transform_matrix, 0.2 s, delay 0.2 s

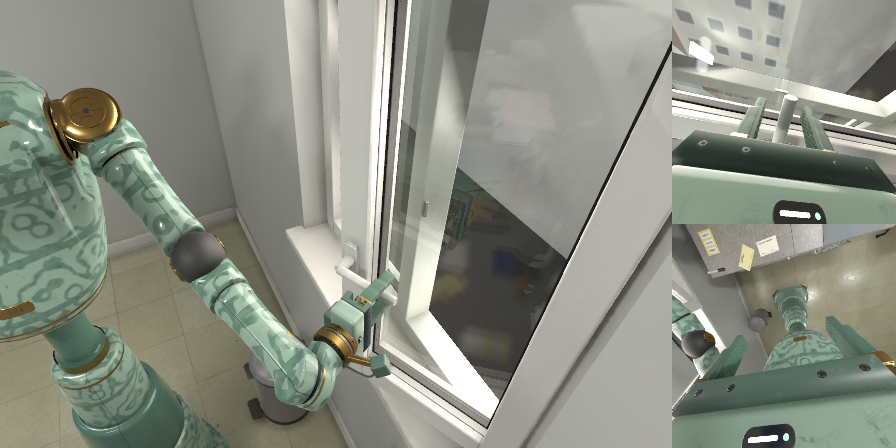R 348 24 1647, 0 0 -100, 0 -100 0, 110. L 458 611 1420, -43 90 1, 0 1 -100, 50. Camera 872 330 2030, -67 31 -68, 43 90 -2
right matrix: 1.000 -0.003 -0.001 0.348 -0.003 -1.000 0.001 0.024 -0.001 -0.001 -1.000 1.647; gripper: 0.110
left matrix: 0.905 -0.002 -0.426 0.458 0.426 0.014 0.905 0.611 0.004 -1.000 0.013 1.420; gripper: 0.050

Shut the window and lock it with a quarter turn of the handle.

left matrix: 0.905 -0.002 -0.426 0.458 0.426 0.014 0.905 0.611 0.004 -1.000 0.013 1.419; gripper: 0.000
